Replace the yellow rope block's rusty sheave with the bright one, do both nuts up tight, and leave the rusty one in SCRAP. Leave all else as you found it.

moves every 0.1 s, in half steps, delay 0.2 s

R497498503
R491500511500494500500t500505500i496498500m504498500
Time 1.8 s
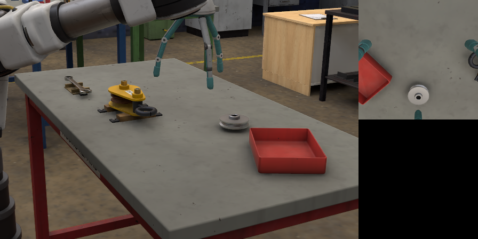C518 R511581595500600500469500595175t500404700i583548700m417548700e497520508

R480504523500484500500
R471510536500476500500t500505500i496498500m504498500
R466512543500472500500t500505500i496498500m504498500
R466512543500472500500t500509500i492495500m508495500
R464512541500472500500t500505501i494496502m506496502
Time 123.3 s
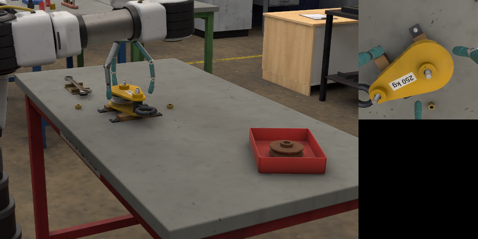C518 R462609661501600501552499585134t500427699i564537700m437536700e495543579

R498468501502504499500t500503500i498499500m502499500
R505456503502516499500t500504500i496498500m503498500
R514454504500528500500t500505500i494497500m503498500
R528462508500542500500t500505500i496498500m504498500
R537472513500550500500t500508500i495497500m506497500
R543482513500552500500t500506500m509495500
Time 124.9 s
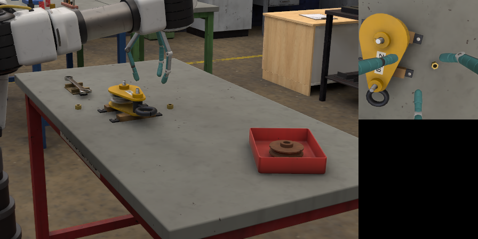C518 R484601667500600500599500516079t500455699i541524700m461522700e494538579

R536532511502554499500t500507500m511494500
R529538509500552500500t500511500i495497500m509495500
R524544506500552500500t500512500i494496500
R514542504500548500500t500505500i495497500m505497500
R505536503502542499500t500505500i495497500m504497500
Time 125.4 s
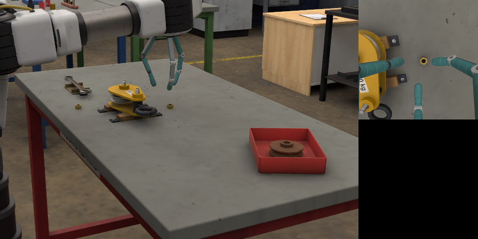C518 R493607669500600500597500475051t500467699i529516700m473515700e494541580

R501524502499528498500t500503499i496498499m504497499
Rt500514497i484491495m515491495
Rt500502500i496498499m504498499
Rt500497501i502501501m497502501
hold
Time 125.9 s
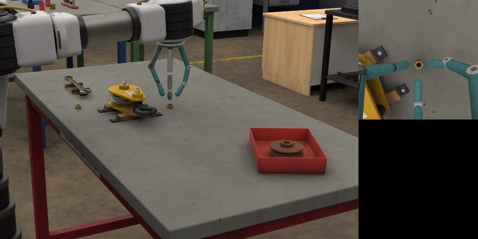C518 R495614670500600500587500450029t500479698i519510698m482510698e494545581

hold
R498516501t500502500i497499500m504498500
R498532501t500510497i487493496m513493496
R500540500t500501500i499500500m501500500
R500534500t500509498i489494497m510494497
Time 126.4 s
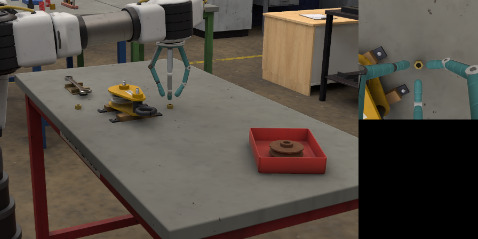C518 R495615670500600499587500450033t500477699i520511699m480511699e494545581

R497526500t500496502i506503503m494504503
R497520500
Ri508504502m492504502
hold
R497500500m499500500
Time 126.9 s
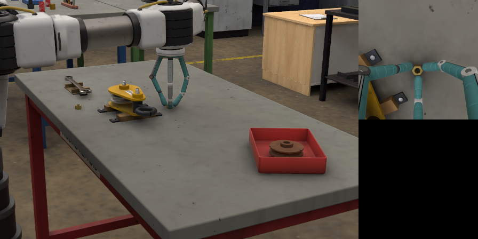C518 R495622670500600499587500450024t500481699i515509699m485509699e494549581

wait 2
Rt500505500i496498500m504498500
R498498501
Rt500505500m504498500
Rt500505500i496498500m504498500
Rt500505500m504498500
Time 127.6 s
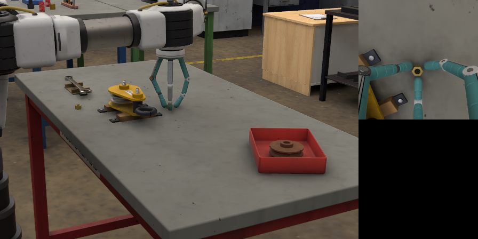C518 R495623670500600499587500450022t500483699i515509699m484509699e495549581

Rt500505500i496498500m504498500
Rt500501500i499500500m501499500
Rt500504498i494496497m506496497
Rt500508496i489493495m512493495
Rt500511496i486492494m514492494
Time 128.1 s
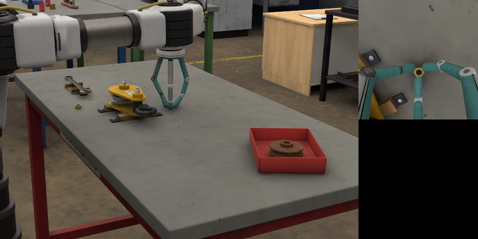C518 R495623670500600499587500450015t500488700i513508700m488507700e495549581

R496490501502498499500i487493495
R496478501502494499500
R496458498500478500500
R492442494500454500500t500509497i487492495
R485432486500430500500
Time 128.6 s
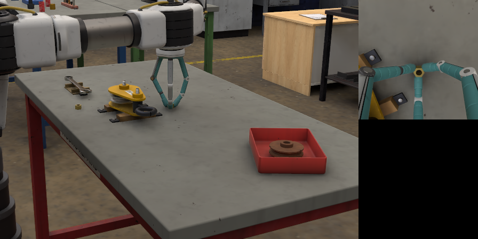C518 R495622670500600500587500451012t500489699i511507699m489507699e495549580

R476430476500414500500
R468430467500406500500
R462436459498404501500
R455442454498402501500
R452450451498402501500
